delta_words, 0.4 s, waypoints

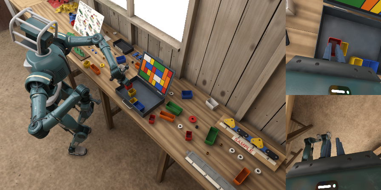R -332 1093 762, 0 100 -1, -2 -1 -100, 16. L -104 1181 1089, 33 89 30, 67 0 -74, 14. Base. Camera 1274, 1 77 64, 100 -1 0

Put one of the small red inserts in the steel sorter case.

L right 1 down 33 near 1 ccw 1 open 3 B500500500
